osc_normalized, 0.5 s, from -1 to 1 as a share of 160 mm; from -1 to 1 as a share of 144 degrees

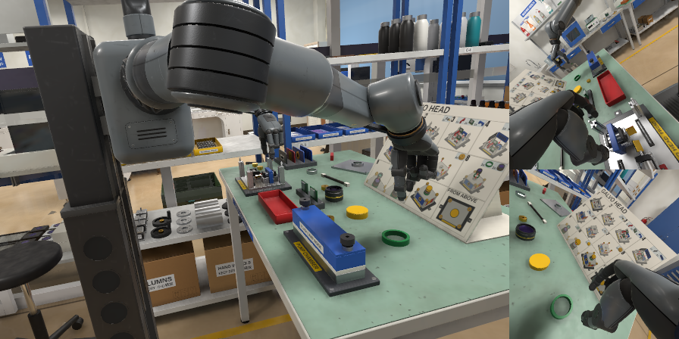R 537 -299 131, -1 -1 -100, 90 43 -1, 23, tips 17 19 124, 26 73 125, 6 44 75, -13 40 67. L 402 219 124, -1 0 -100, -15 99 0, 35, tips 17 -11 124, 27 -82 125, 6 -44 75, -13 -40 67. Base. Camera 86 -817 377, 23 93 -28, 96 -26 -8

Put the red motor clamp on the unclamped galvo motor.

[0.000, 0.000, 0.000, 0.000, 0.000, 0.000, 0.53, 0.000, 0.000, 0.000, 0.000, 0.000, 0.000, 0.000, 0.000, 0.000, 0.000, 0.000, 0.000, 0.429, 0.133, 0.024, 0.001, 0.001, 0.195, 0.03, 0.000, 0.006, -0.005, 0.001, -0.006, 0.000, 0.000, 0.000, 0.000, 0.000, 0.000, 0.000, 0.000, 0.000, 0.000]
